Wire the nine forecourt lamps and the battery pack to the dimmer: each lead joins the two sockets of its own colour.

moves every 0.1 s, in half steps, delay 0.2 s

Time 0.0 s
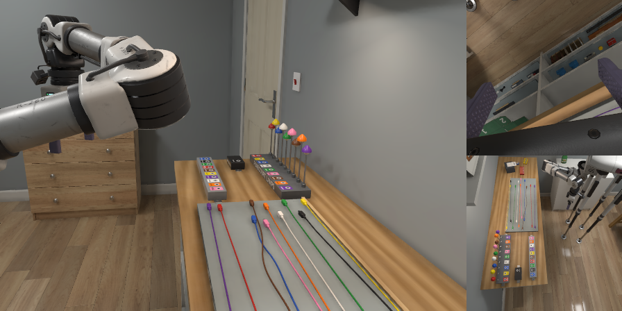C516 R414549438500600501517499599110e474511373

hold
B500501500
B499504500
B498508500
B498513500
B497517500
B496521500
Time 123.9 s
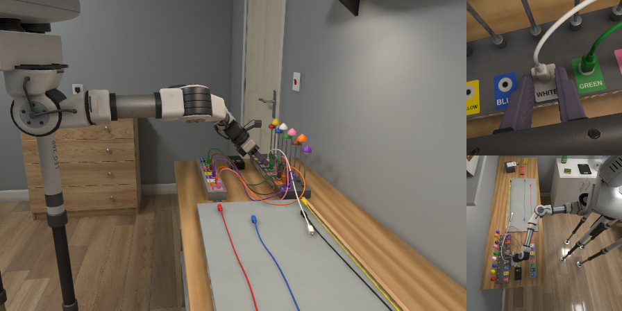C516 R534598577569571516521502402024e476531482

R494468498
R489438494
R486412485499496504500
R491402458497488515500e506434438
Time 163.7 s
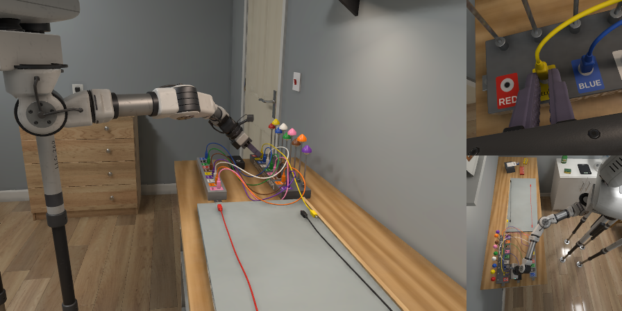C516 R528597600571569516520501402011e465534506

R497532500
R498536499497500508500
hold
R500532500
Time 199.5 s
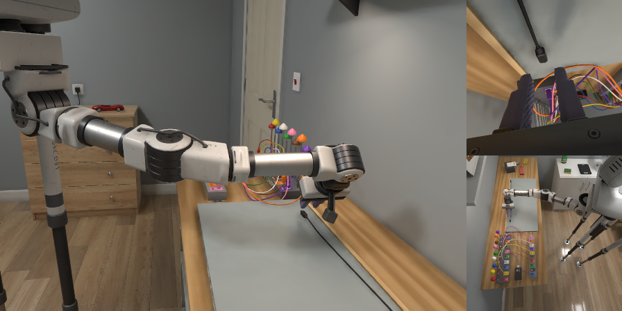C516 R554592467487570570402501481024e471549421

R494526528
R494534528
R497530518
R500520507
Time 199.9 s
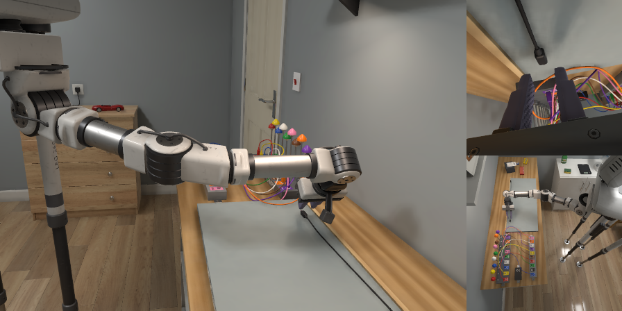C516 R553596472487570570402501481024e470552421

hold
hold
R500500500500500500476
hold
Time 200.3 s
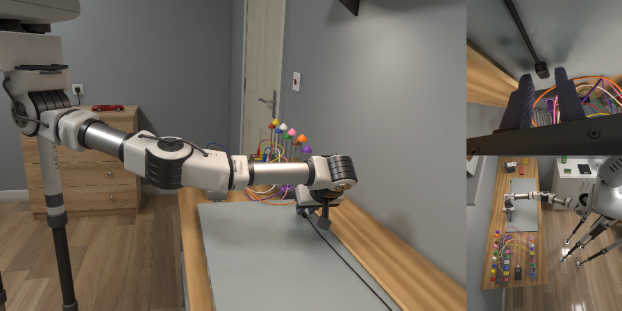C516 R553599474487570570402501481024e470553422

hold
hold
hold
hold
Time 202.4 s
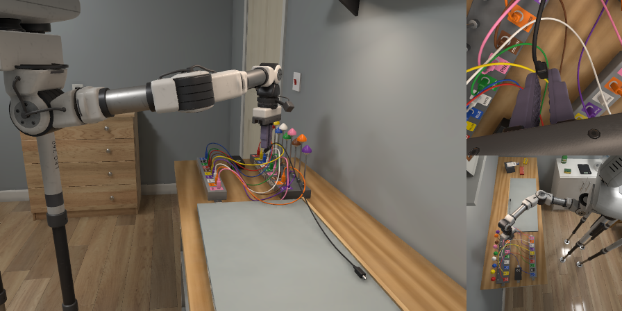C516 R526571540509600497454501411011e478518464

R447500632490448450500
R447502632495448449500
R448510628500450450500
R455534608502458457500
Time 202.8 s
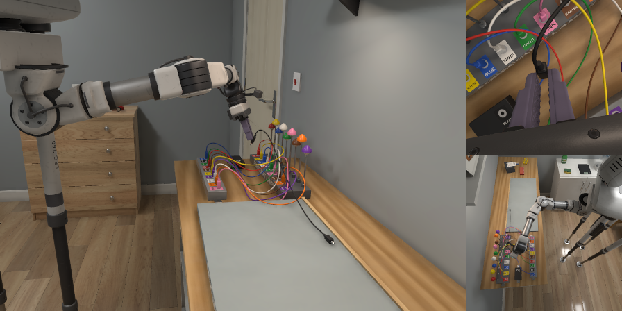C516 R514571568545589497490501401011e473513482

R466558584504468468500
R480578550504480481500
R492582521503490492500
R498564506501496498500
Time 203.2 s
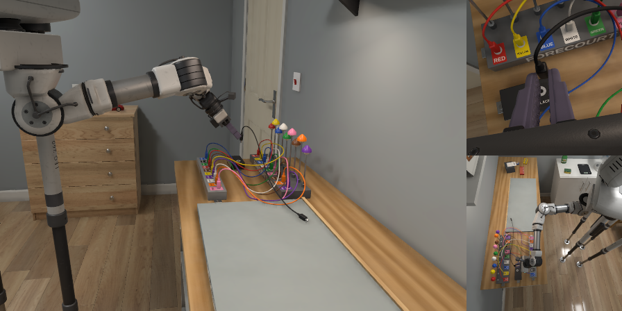C516 R505580589567573513518501402011e470518494

R500540500
R501518498
R501508498
hold
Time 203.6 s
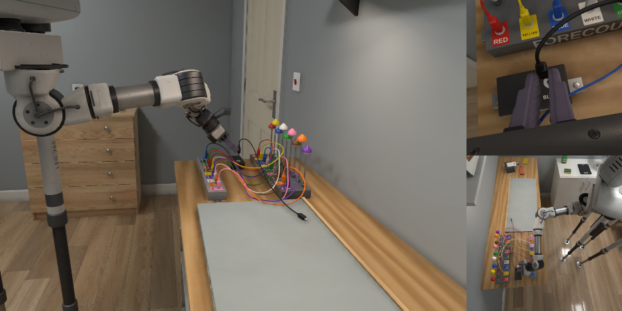C516 R505591590568571516521501402011e471523495

hold
R498508499
R498516499
R497520500
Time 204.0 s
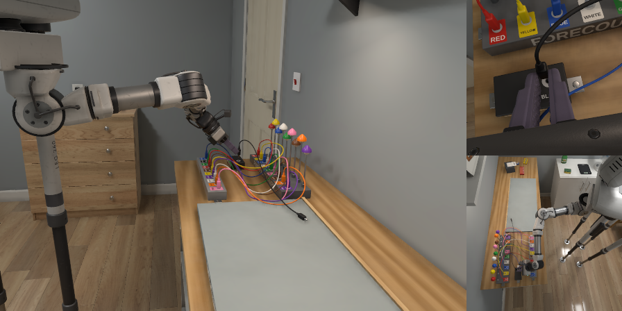C516 R505592590568571516521502402011e471524495

R499518502
R500518500
R500516500
R500518500
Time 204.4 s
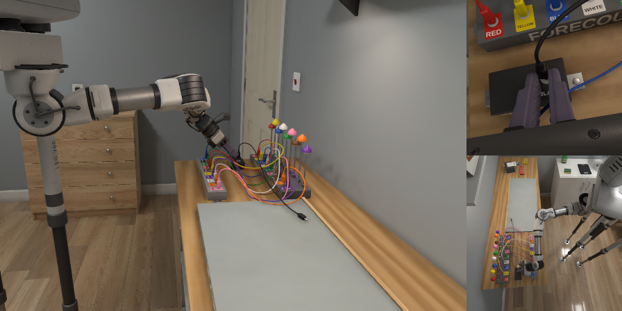C516 R505596590568571515521501402011e471526495

R500520500499500502500
R500522500
R498522499499500504500
R498526499498500506500
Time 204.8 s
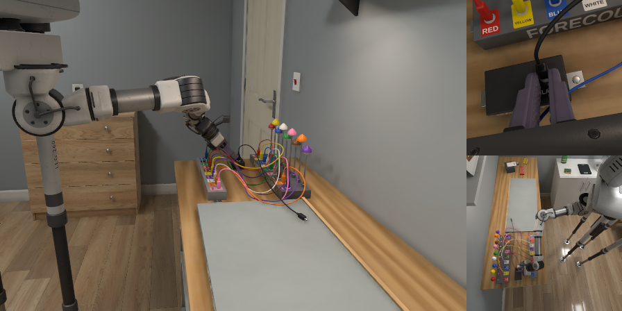C516 R505598590569571515521501402011e470527496

R498530499497500508500
hold
R498526499
R500516500499500504500
R500504500499500502500
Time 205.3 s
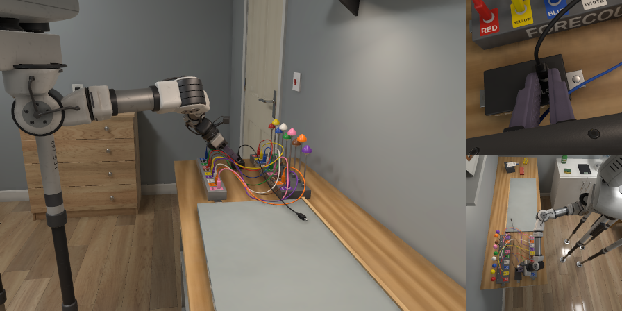C516 R505598590569570515520501402011e470528496

R500502500
hold
hold
R500502500502500501513
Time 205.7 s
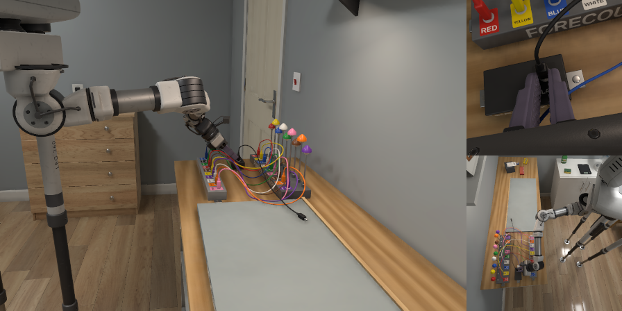C516 R505598590569571515520501402011e470527496

hold
hold
hold
hold
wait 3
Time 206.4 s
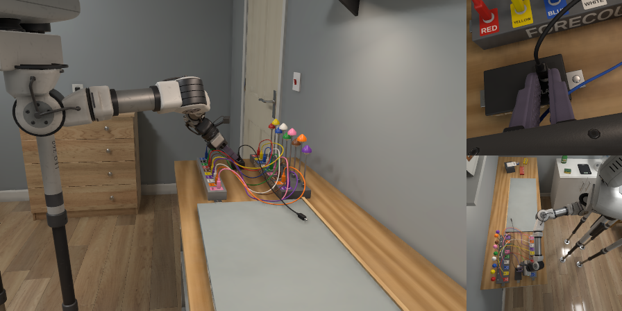C516 R505598590569571515520502402011e471527496

hold
hold
R500490500
R497476500
R492452497499498502500
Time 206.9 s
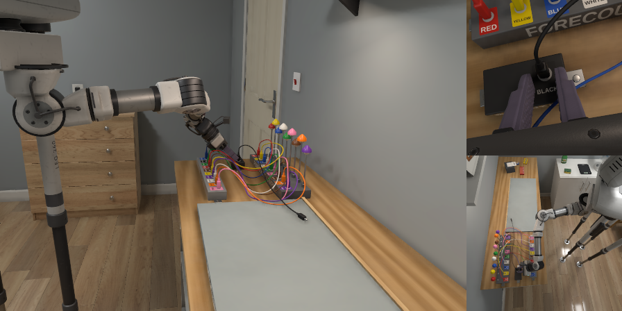C516 R504598590569571515520502402024e471527496

R489422492
R493404472497490508500
R505402446493478520500
R523422415489464532500
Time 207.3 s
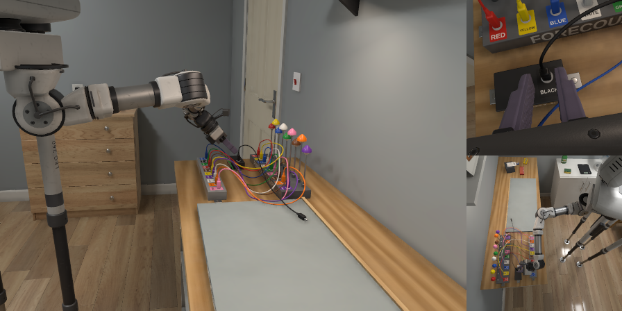C516 R503585589568572516522501402024e472518490

R537452388482450541500
R548478374477442545500
R553492370472440544500
R554500369466440542500
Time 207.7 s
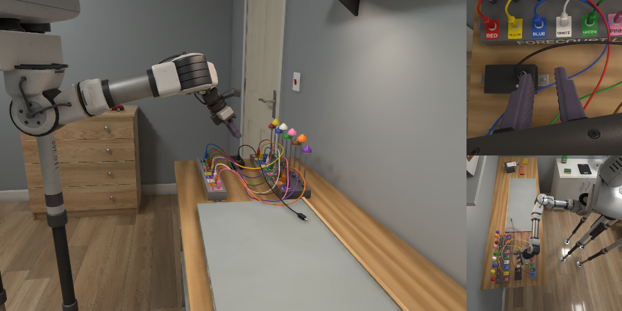C516 R508571570543587524549500413024e477511462

R553502368462440539500
R552502369456438532500
R553500368455438527500
R554500369452440522500
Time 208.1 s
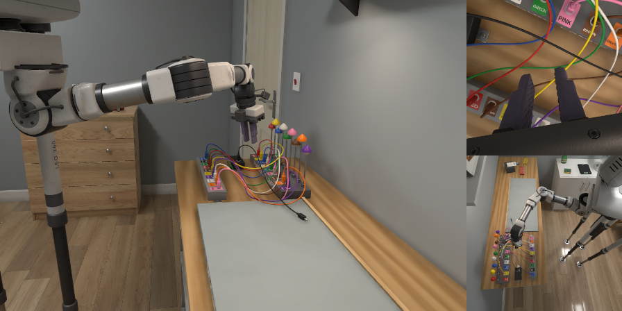C516 R519570542508599512582500442024e477515453

R556500367448440516500
R554500369446440510500
R554500369448440504500
R556504367447440498500
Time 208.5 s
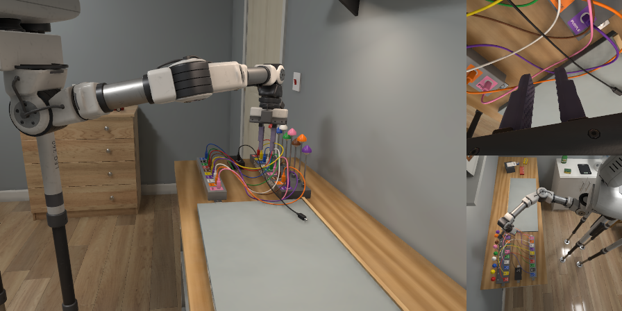C516 R531571515496597478599500484024e477513456

R556510367447440491500
R549528382452446487500
R541554404462456487500
R529574434474468491500
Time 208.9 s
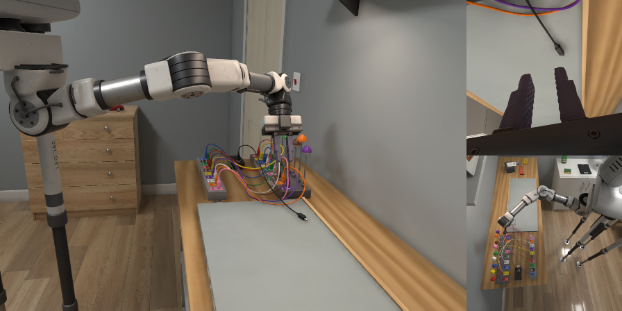C516 R542573487516582446596499527024e476510448

R515586466486482495500
R506574489
R501552498
R500528500
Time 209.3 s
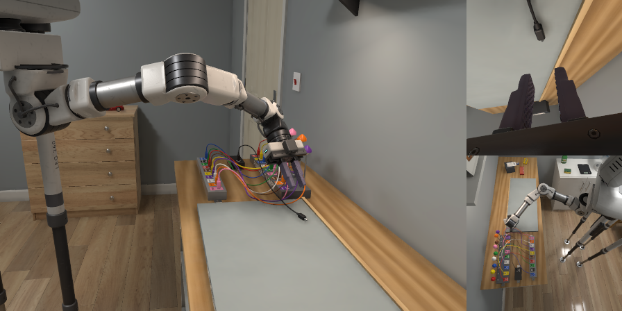C516 R547588475532572438589500546024e477516445

hold
hold
hold
R504506491
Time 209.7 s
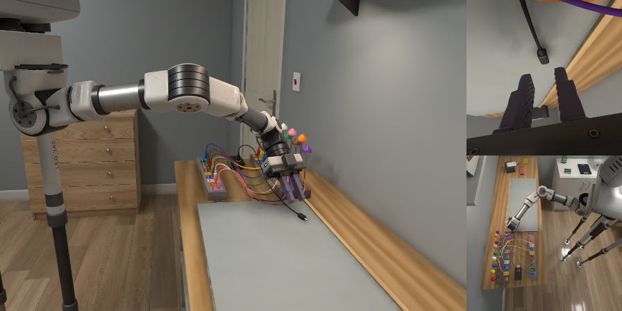C516 R547594475532572438589499545024e477518445

R510514480
R513526472498502499500
R513534475
R508530486
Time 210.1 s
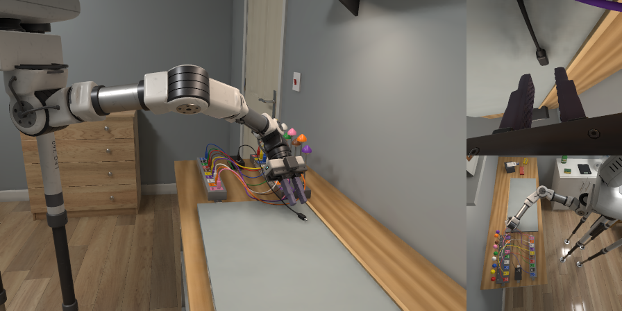C516 R549596472532571438589499545024e477519444

R503520492
hold
hold
hold
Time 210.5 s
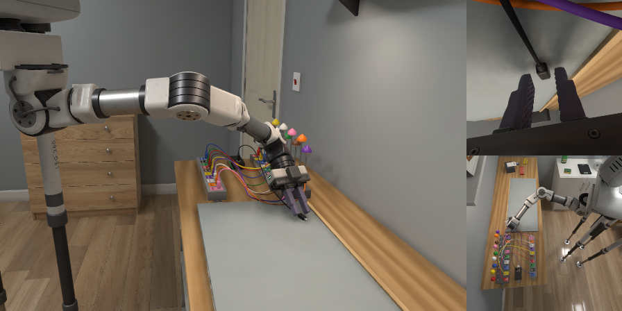C516 R550601469532571437590499545024e478522443

R500500503500500500476
hold
R500500500
hold
hold
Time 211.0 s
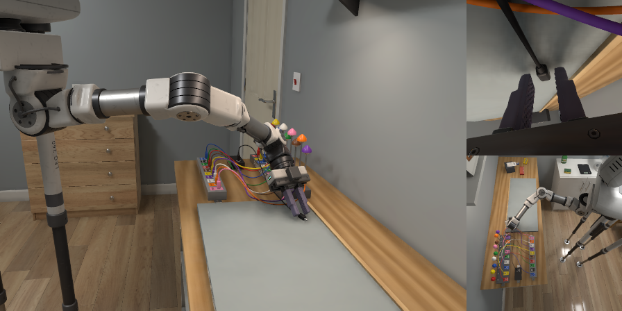C516 R550601470532571437590499545014e478522444

hold
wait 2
R500486500
R499466502
R498434503502502501500
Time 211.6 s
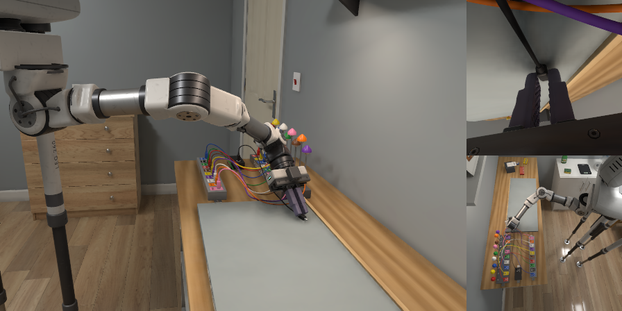C516 R550600470532571437590499545011e478522443

R493410510505506504500
R479396532511516506500
R463398557520526507500
R446422587530538510500
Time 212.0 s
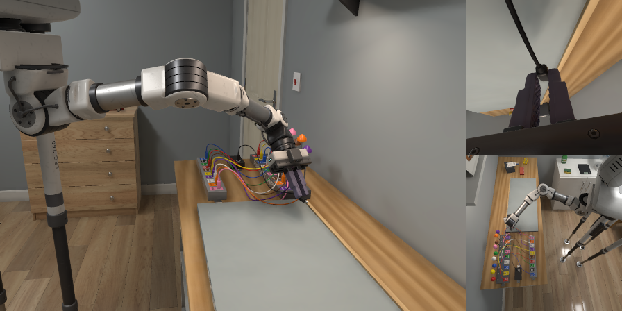C516 R548583472527574439592499540011e476512443

R432450606539548511500
R425478616544552508500
R423496617545554503500
R422502619546554499500
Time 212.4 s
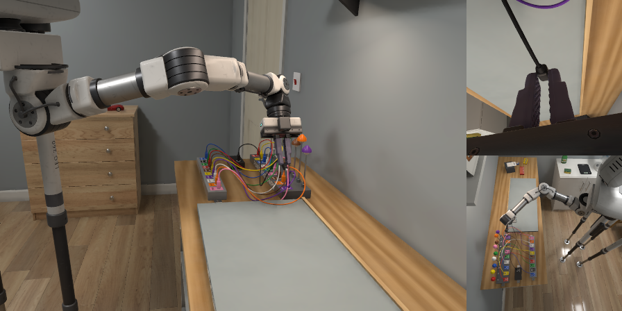C516 R534571494505590456600499509011e476509449

R422504619546554494500
R422504619547554490500
R425504619545554486500e501514476
R424502620544554480500
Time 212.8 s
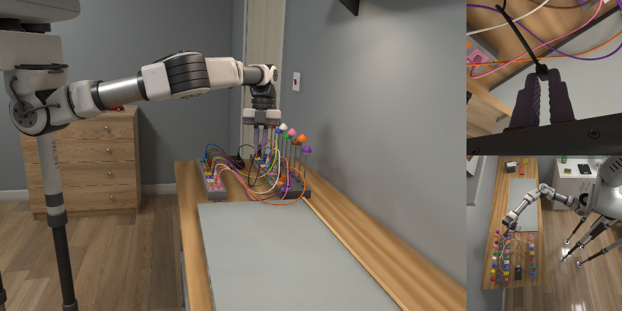C516 R518571518497599487595499470011e476511446

R424504620542554476500
R424502620540554472500
R423502622537554470500
R424500620533552465500
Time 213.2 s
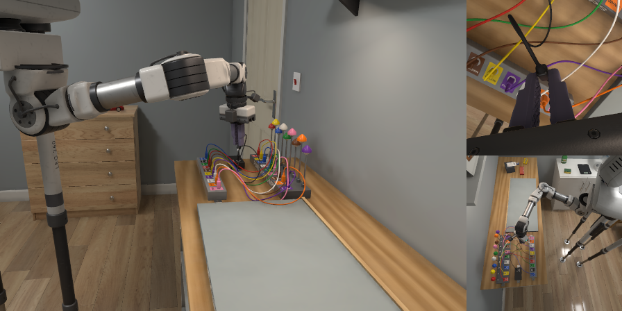C516 R502571544514598515576499435011e476511446

R422502619530552463500e493474604
R422506619526552462500e494508637
R426514614521552461500e482522663
R436534597516544465500
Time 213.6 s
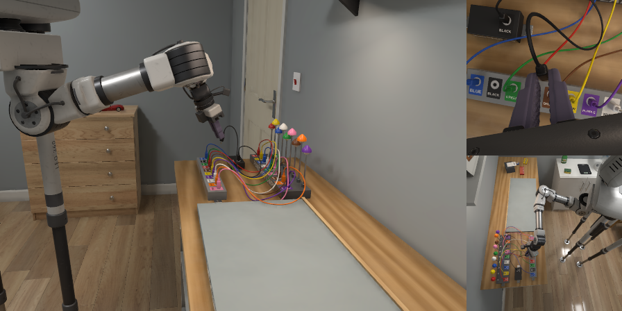C516 R485571569546586524546500411011e475507467

R451556573511534471500
R472574541506522482500
R487580518503510492500
R496562505
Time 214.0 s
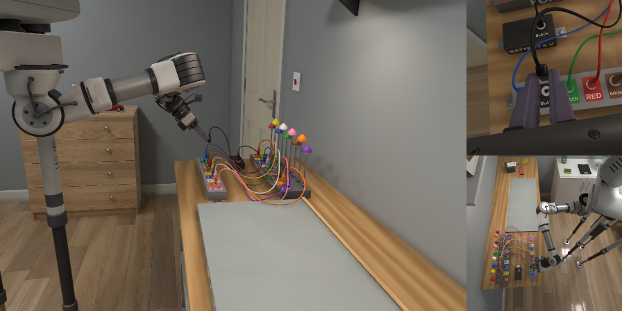C516 R475582585567573515522500402011e469514495

R500540500
R500518500500500500500
hold
R500500500
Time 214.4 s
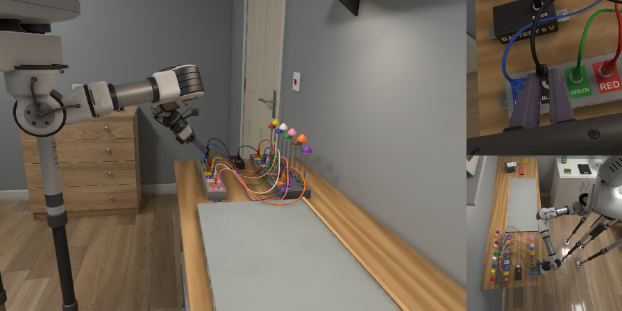C516 R475592585568572515520501402011e468520498

hold
R500502500
R500510500
R498518499
R498520499
R500518500
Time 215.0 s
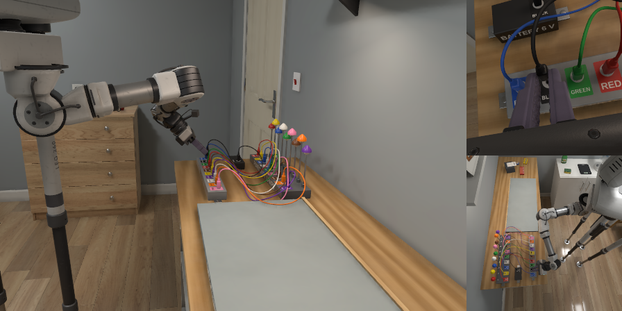C516 R475593585568572515520501402011e468521498

R501516498
R501518498
R501522498
R500524500499500504500
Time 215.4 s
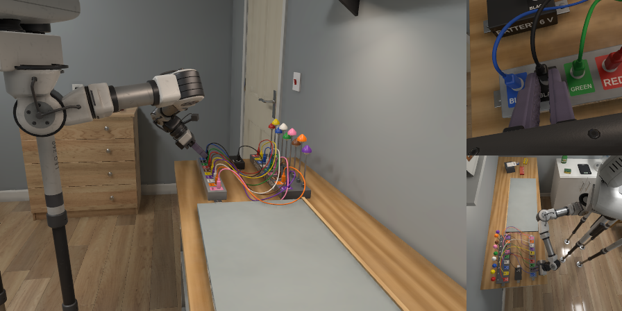C516 R474596585568571515520501402011e468523499

R498530499498500506500
R498532499497500508500
hold
R500524500
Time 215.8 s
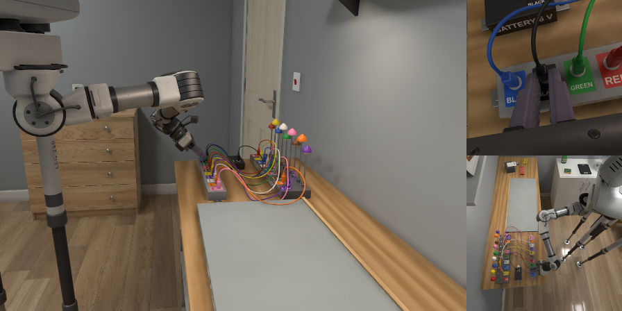C516 R474598585569571515520501402011e468524499

R500514500499498504500
R501506498499498502500
R500504500
hold
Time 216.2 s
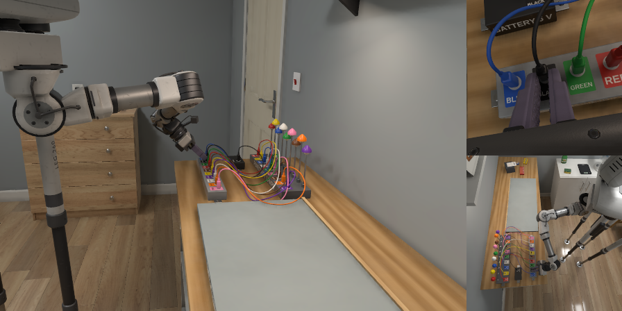C516 R474598585569571515520501402011e468524499

hold
R500500500500500500500
hold
hold
hold
R500500500500500500513
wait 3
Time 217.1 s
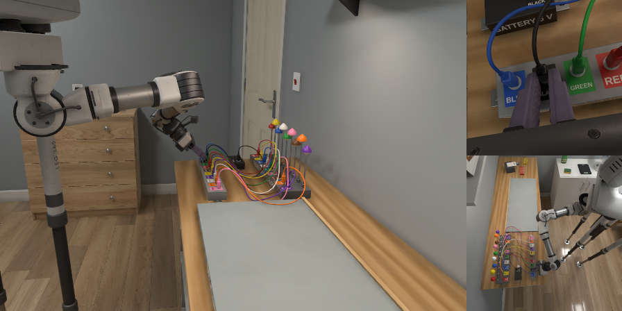C516 R474598585569571515521501402011e468524499

hold
hold
R500498500
R498490499
R494474498
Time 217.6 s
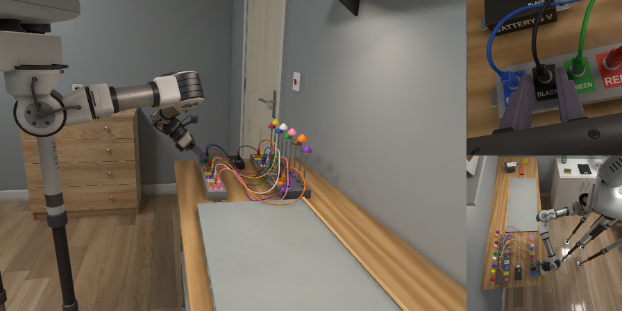C516 R474598585569571515521501402024e468524499

R487452498
R481432499499500502500
R476416502
R476416509
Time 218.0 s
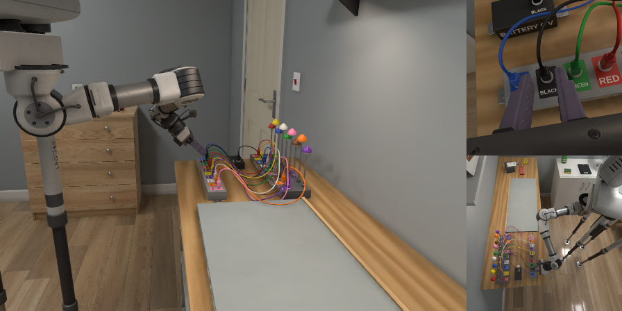C516 R472588585568571515521501402024e468519498

R475428524
R477446531
R485466527
R493482517
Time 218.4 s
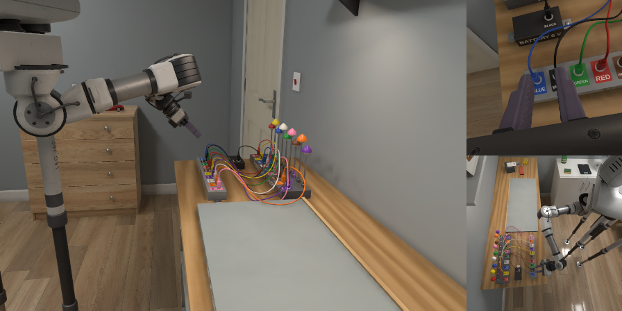C516 R467573589568572515521501402024e465511500

R497494508
hold
hold
hold
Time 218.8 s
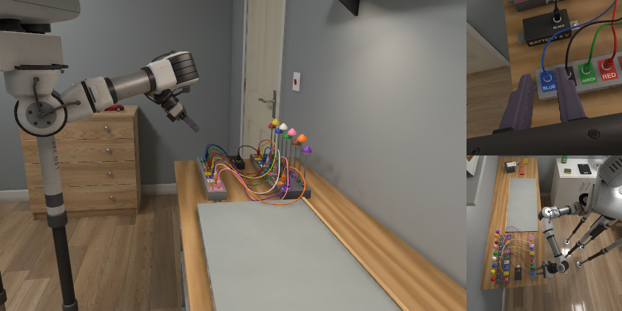C516 R466571591568572515521501402024e464511502

hold
hold
hold
hold
